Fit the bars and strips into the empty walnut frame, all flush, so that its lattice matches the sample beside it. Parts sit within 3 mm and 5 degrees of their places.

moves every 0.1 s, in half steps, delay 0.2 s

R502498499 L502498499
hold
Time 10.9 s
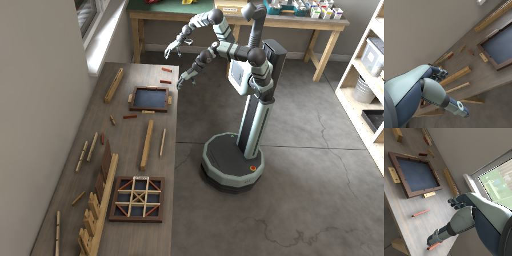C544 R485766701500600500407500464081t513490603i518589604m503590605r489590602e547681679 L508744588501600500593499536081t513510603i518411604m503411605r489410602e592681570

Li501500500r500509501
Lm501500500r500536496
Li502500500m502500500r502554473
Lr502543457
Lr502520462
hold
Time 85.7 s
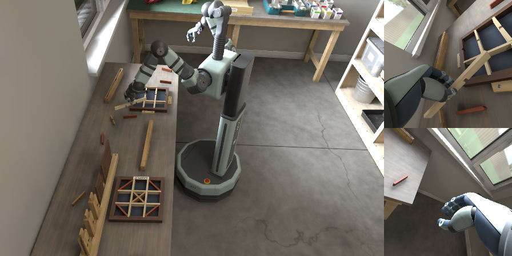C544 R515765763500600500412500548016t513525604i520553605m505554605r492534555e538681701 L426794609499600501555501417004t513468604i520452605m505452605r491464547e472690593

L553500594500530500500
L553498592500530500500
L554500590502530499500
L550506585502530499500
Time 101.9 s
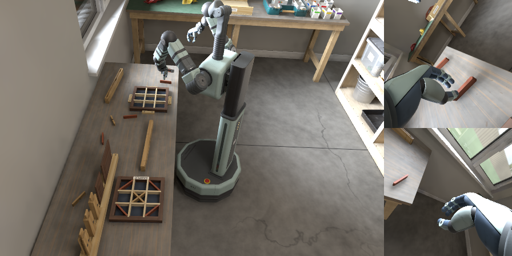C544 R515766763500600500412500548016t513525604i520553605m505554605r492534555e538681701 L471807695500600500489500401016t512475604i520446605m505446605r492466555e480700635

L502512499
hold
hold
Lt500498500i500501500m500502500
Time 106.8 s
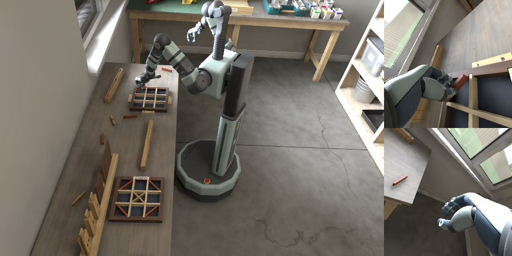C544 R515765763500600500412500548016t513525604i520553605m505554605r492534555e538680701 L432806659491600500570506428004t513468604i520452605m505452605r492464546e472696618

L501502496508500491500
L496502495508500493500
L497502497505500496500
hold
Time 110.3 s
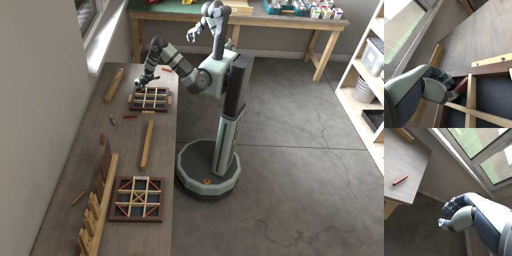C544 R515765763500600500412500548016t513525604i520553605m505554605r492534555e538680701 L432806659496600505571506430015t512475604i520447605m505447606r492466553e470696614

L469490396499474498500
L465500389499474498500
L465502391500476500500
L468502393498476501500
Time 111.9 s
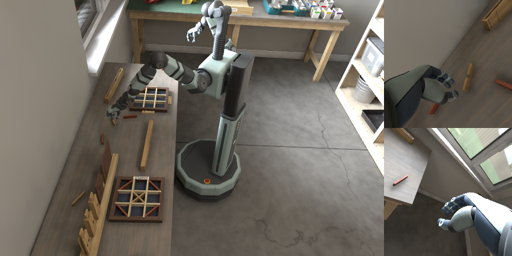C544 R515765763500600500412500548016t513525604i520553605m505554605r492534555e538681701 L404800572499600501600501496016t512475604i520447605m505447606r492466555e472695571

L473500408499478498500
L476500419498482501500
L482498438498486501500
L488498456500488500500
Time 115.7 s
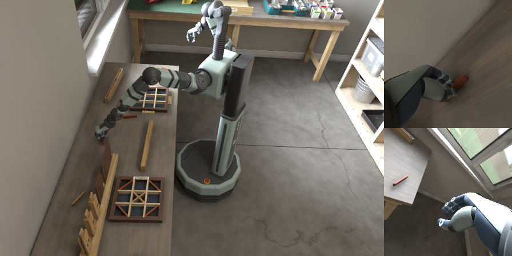C544 R515765762500600500412500548016t513525604i520553605m505554605r492534555e538681701 L392813546500600500598500522004t513469604i520453605m506453606r492466552e464712562

L503480501r500500498
L503462503
L508440512501494502500r500499498
L516426524501488502500
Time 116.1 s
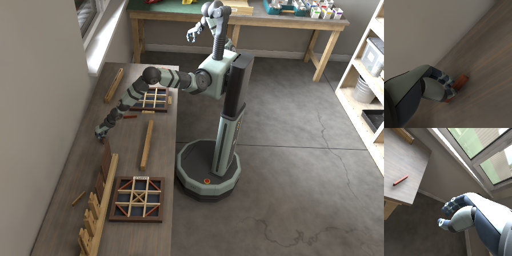C544 R514765762500600500412500548016t513525604i520553605m505554605r492534555e538681701 L392810546500600500598500522004t513469604i520453606m505454606r492466550e465710562

L529440552500486500500
L542464579498484501500
L549484594498482501500r500499499
L552496597500482500500
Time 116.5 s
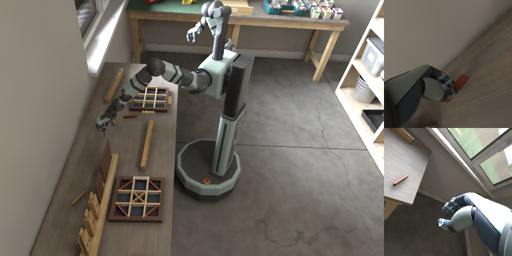C544 R515765762500600500412500548016t513525604i520553605m505554605r492534555e538681701 L395799552500600500596500528004t513469604i520453606m505454606r492465548e469700567

L552500597500482500500
L551500595500482500500
L552498597500482500500
L552498599500482500500
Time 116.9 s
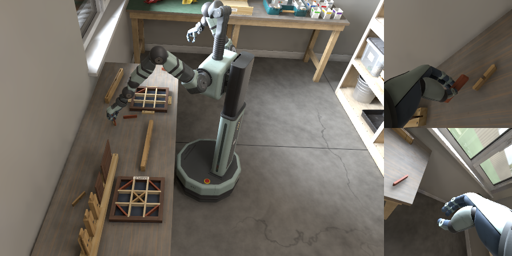C544 R515765763500600500412500548016t513525604i520553605m505554605r492534555e538681701 L406797572499600499591501541004t513469604i520453606m505454606r492464547e471692581

L552500599500482500500
L552500597500482500500
L551500595500480500500
L549500594500480500500
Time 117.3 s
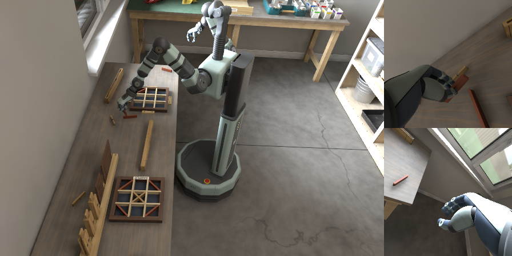C544 R515765763500600500412500548016t513525604i520553605m505554605r492534555e538681700 L417797594499600498585502553004t513469604i520453606m505454606r492464547e474689600

L548502590500482500500
L545506582500484500500
L536518566502486499500
L525528545502490499500
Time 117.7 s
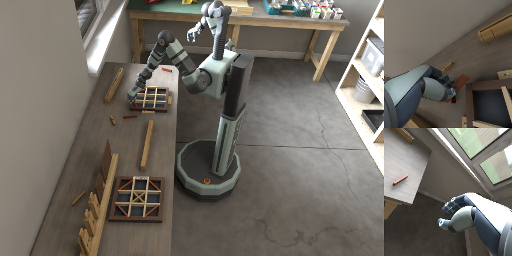C544 R515765763500600500412500548016t513525604i520553605m505554605r492534555e538681700 L427797614498600497577503564004t513469604i520453606m505454606r492464547e479690619

L513530521500494500500
L504526505
L499516498
hold
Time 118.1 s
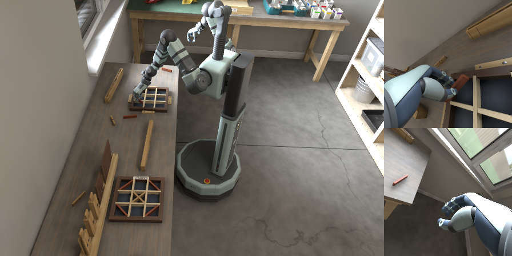C544 R515765763500600500412500548016t513525604i520553605m505554605r492534555e538681700 L433802625498600497571503570004t513469604i520453606m505454606r492464547e480694628

hold
hold
hold
hold
L501500496
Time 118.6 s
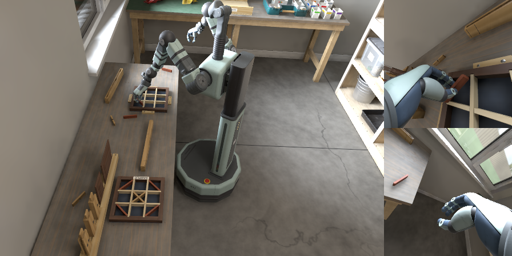C544 R515765763500600500412500548016t513525604i520553605m505554605r492534555e538681701 L433804625498600497571503570004t513469604i520453606m505454606r492464547e479696629

hold
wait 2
L497498499494502495500
L494498502489504493500
L494500502492504496500
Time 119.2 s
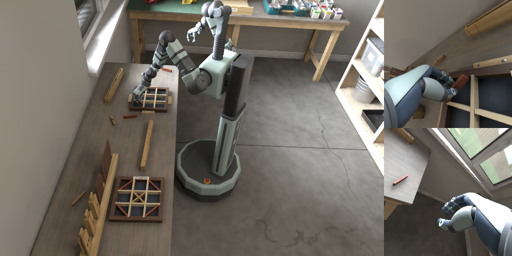C544 R515765763500600500412500548016t513525604i520553605m505554605r492534555e538681701 L433804624498600497571503570004t513469604i520453606m505454606r492464547e479696629

L499502498
L501506497
L501508497
L498506501
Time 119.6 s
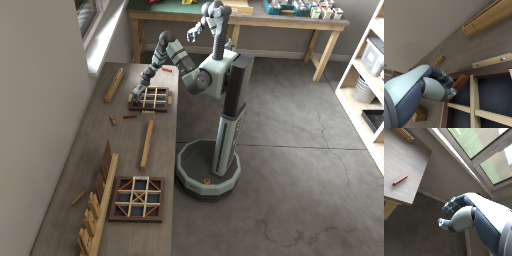C544 R515765763500600500412500548016t513525604i520553605m505554605r492534555e538681700 L432805625501600492573504568004t513469604i520453606m505454606r492464547e479698631

hold
L502502499504500505500
L503504497507500508500
L503502495507500508500
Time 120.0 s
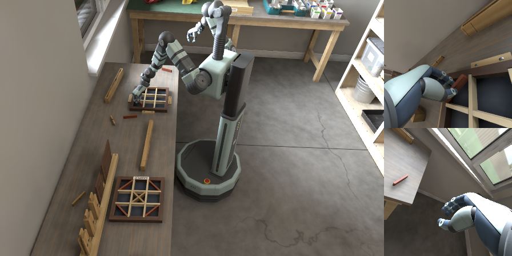C544 R515765763500600500412500548016t513525604i520553605m505554605r492534555e538681700 L432806625501600492573504568004t513469604i520453606m505454606r492464547e478698631

L503502495506500505500
hold
L502500499
hold
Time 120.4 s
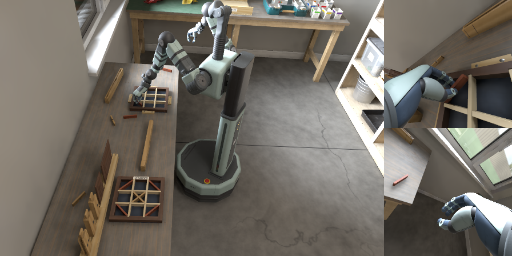C544 R515765763500600500412500548016t513525604i520553605m505554605r492534555e538681700 L432807625496600497573505568004t513469604i520453606m505454606r492464547e478698631

hold
hold
L501502497
L502506499
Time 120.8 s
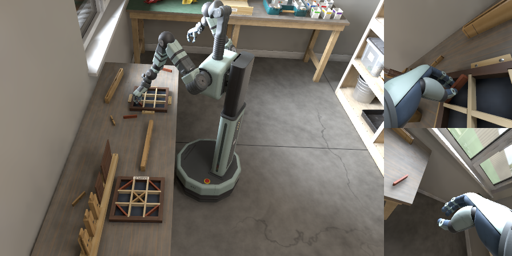C544 R515765763500600500412500548016t513525604i520553605m505554605r492534555e538681700 L432807625496600497573505568004t513469604i520453606m505454606r492464547e478698631

L502508499
L502508499
L501508497
L501510497
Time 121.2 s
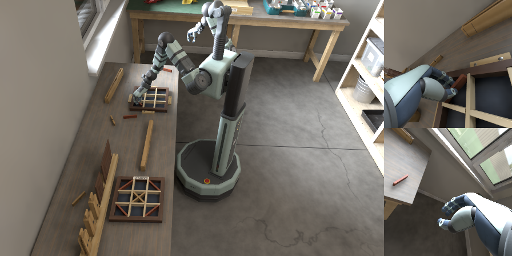C544 R515765763500600500412500548016t513525604i520553605m505554605r492534555e538681700 L432808625496600497573505568004t513469604i520453606m505454606r492464547e477699631

L502510499
L500510500
L499506498
L501502497
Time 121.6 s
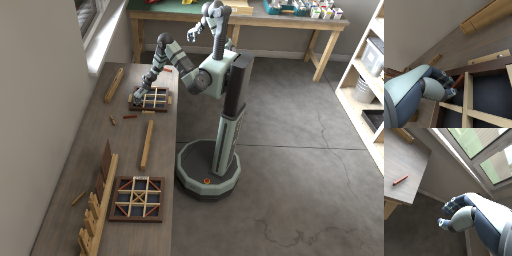C544 R515765763500600500412500548016t513525604i520553605m505554605r492534555e538681700 L432810625496600497573505568003t513469604i520453606m505454606r492464547e476701632

hold
hold
hold
Lt500494498i499504498m500503498
Lt499500500i500501500m500501500
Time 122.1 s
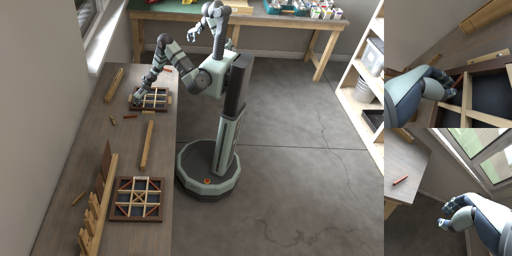C544 R515765763500600500412500548016t513525604i520553605m505554605r492534555e538681700 L432811625496600497573505568003t513469604i520453606m505454606r492464547e476702632

Lt500501500i500499500m500499500
Li500499500
Lt500501500i500499500m500499500
Li500498500m500498500
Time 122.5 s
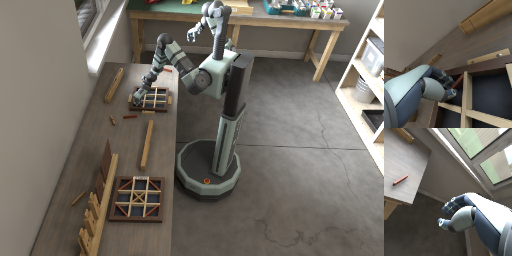C544 R515765763500600500412500548016t513525604i520553605m505554605r492534555e538681700 L432811625496600497573505568007t513471605i520452606m505453606r492464547e476702632

Lt500505500i500495500m500495500
Li500495500m500494500r500501504
Lt500503500
Lr500501505
Lt500499500r500501504
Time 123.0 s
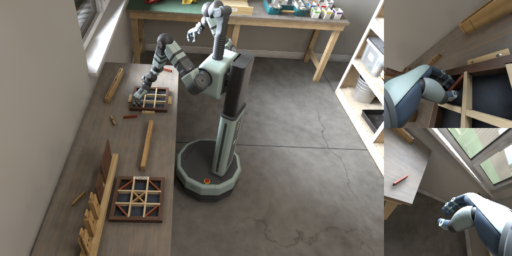C544 R515765763500600500412500548016t513525604i520553605m505554605r492534555e538681700 L432811625496600497573505568016t513476605i520447606m505447606r492465549e476702632

Lr500501504
L501490497m500500499
L501472497
L494456487500502500500
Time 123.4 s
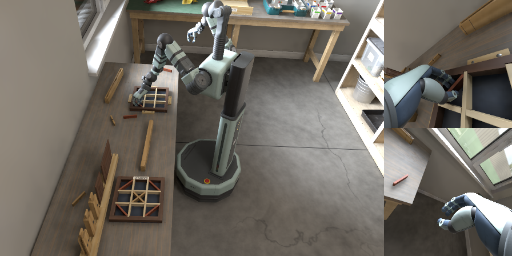C544 R515765763500600500412500548016t513525604i520553605m505554605r492534555e538681700 L432811625496600497573505568017t513475605i520446606m505446606r492466555e476702632

L478448465499508498500
L462458441501512497500
L449480420502514499500
L442494409502514499500
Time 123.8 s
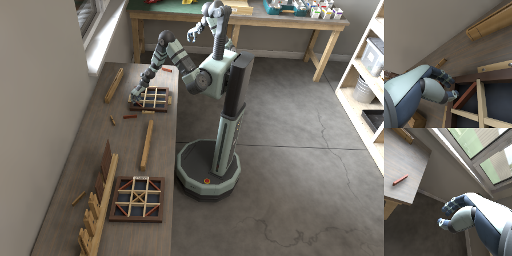C544 R515765763500600500412500548016t513525604i520553605m505554605r492534555e538681701 L429802620497600497575504565016t513475605i520446606m505446605r492466555e478695627

L439498406501514497500
L440500410501512497500
L442500409502512499500
L449498420502512499500
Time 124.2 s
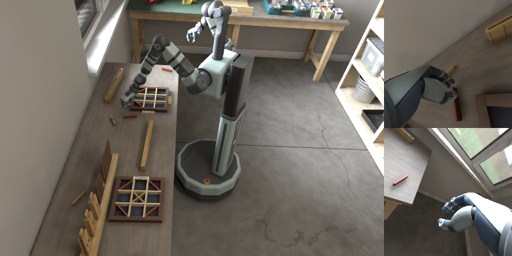C544 R515765763500600500412500548016t513525604i520553605m505554605r492534555e538681701 L416801601499600499582502558016t513475605i520446606m505446605r492466555e472693611

L457498432500512500500
L466498446500510500500
L477498461500506500500
L486498477
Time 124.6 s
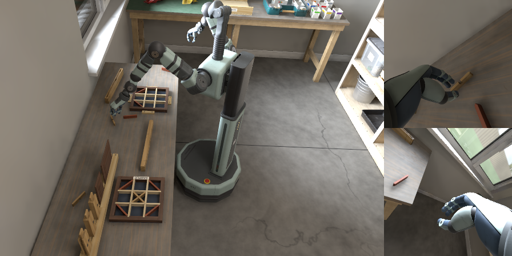C544 R515765763500600500412500548016t513525604i520553605m505554605r492534555e538681701 L404801583500600500587500550016t513475605i520446606m505446605r492466555e467695594

hold
L501498497500500500500
hold
hold
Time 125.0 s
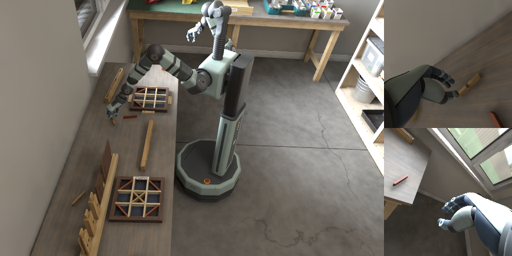C544 R515765763500600500412500548016t513525604i520553605m505554605r492534555e538681701 L402801580500600500587500549016t513475605i520446606m505446605r492466555e466696591

L503498501
hold
L503498503
hold
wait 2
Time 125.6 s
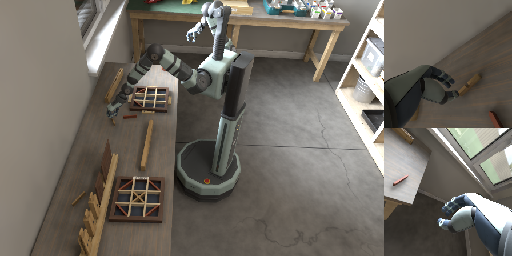C544 R515765763500600500412500548016t513525604i520553605m505554605r492534555e538681700 L402801581500600500587500549016t513475605i520446606m505446605r492466555e466696592

L493514511500502500500
L485530519
L485542519500502500500
L489542512
L495536506
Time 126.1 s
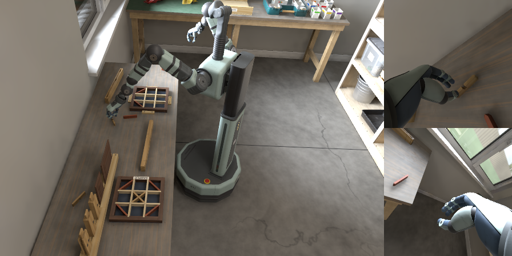C544 R515765763500600500412500548016t513525604i520553605m505554605r492534555e538681700 L401804583500600500588500548016t513475605i520446606m505446605r492466555e464699593

L501524502
L502510499
L502500499500502500500
hold
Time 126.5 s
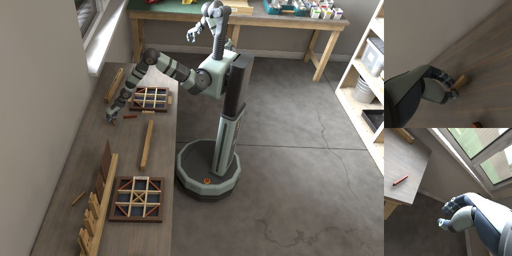C544 R515765763500600500412500548016t513525604i520553605m505554605r492534555e538681701 L399812585500600500588500547016t513475605i520446606m505446605r492466555e460705595

Lt500498499i500504499m500501500
Lt500494499i500507499m500505500
Lt500495500
Li500505500m500505500
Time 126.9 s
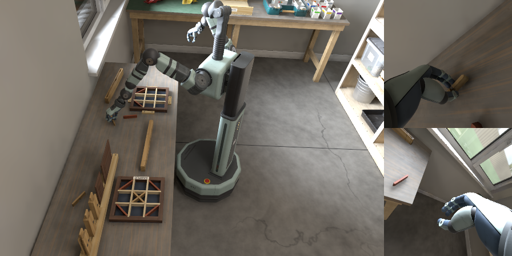C544 R515765763500600500412500548016t513525604i520553605m505554605r492534555e538681701 L399812585500600500588500547015t513474605i520447606m505446605r492466555e460705595

Lt500497500i500504500m500505500
Lt500501500i500499500m500505500
Lm500505500
Lt500497499i499502499m500500499
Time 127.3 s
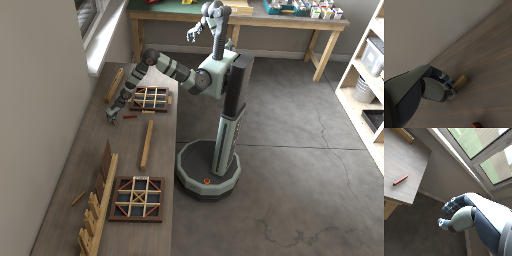C544 R515765763500600500412500548016t513525604i520553605m505554605r492534555e538681700 L399812585500600500588500547005t512470605i520453606m505452605r492466555e460705595

Lt501491498i499505499m500501499r500500499
Lr500500497
Lt501493498m500502499
Li499504499m500503498
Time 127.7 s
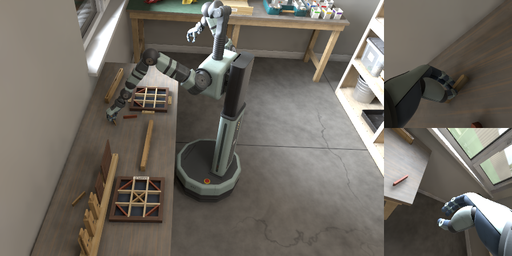C544 R515765763500600500412500548016t513525604i520553605m505554605r492534555e538681700 L399812585500600500588500547004t513470604i520454605m505454605r492466555e460705595

Lt501493497i499505498m500504498r500500498
Lr500500498
Lt501492498r500500498
Lt501492498r500500498
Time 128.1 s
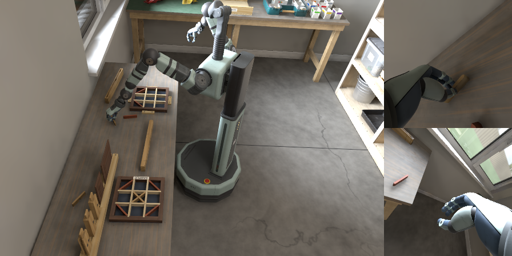C544 R515765763500600500412500548016t513525604i520553605m505554605r492534555e538681700 L399812585500600500588500547002t513469604i520454605m505454605r492466552e460705595

hold
Lr500499498
L502500499
hold
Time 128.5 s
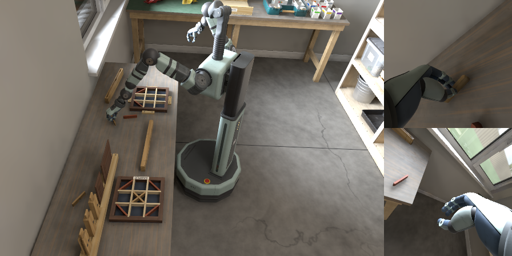C544 R515765763500600500412500548016t513525604i520553605m505554605r492534555e538681700 L399812585500600500588500547002t512469604i520455605m506454605r492466549e460705595

L502498499
Lr500499499
hold
L502490499
L502472499
L506450505501498502500
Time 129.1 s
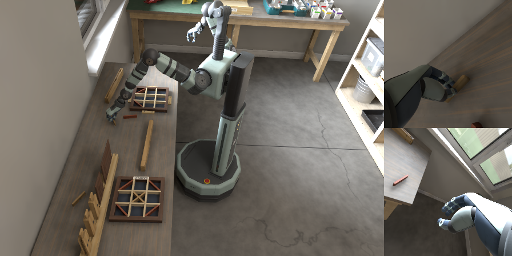C544 R515765763500600500412500548016t513525604i520553605m505554605r492534555e538681700 L399812585500600500588500547002t512469604i520455605m506454605r492465548e460705595

L514432512501494502500
L531436532498492501500
L552458559498490501500
L566478576498488501500
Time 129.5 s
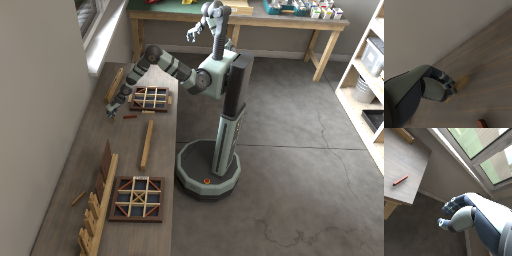C544 R515765763500600500412500548016t513525604i520553605m505554605r492534555e538681700 L400803586500600500587500549002t512469604i520455605m506454605r492464547e464698595

L570492581498488501500
L572498580500490500500
L571500578501490502500
L571500578500488500500
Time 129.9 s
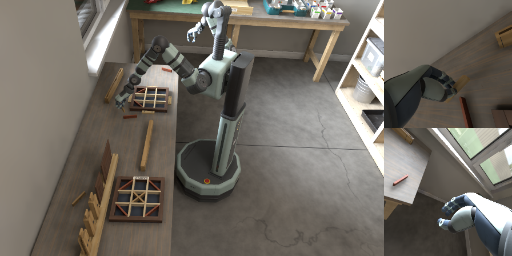C544 R515765763500600500412500548016t513525604i520553605m505554605r492534555e538681700 L413797601499600499583502556002t512469604i520455605m506454605r492464547e472691607

L572500580498488501500
L572500582498488501500
L572500580500488500500
L570500576500490500500
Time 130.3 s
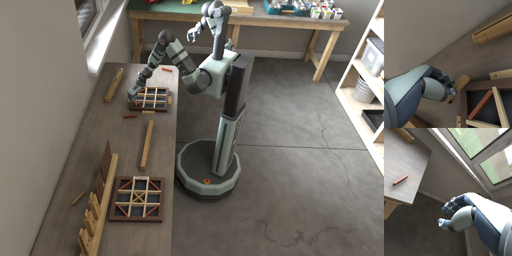C544 R515765763500600500412500548016t513525604i520553605m505554605r492534555e538681700 L428797618498600498578503562002t512469604i520455605m506454605r492464547e480690621

L567502571500490500500e518512536
L555510562500490500500e498520526
L542520547500492500500e486528523
L528526529500494500500e481532521
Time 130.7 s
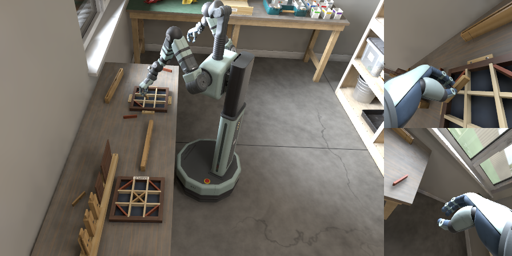C544 R515765763500600500412500548016t513525604i520553605m505554605r492534555e538681700 L443797635497600497573504568002t512469604i520455605m506454605r492464547e488691632

L512528513e476530512
L503522501e481522506
Le490510503
L501500496
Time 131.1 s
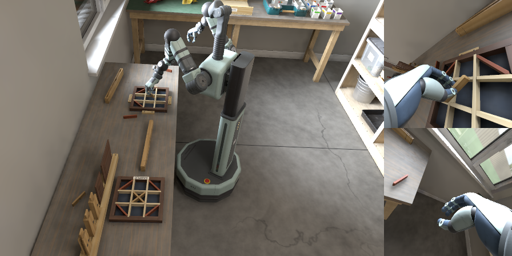C544 R515766763500600500412500548016t513525604i520553605m505554605r492534555e538681701 L449802643497600496570505572002t512469604i520455605m506454605r492464547e485697636

hold
hold
hold
hold
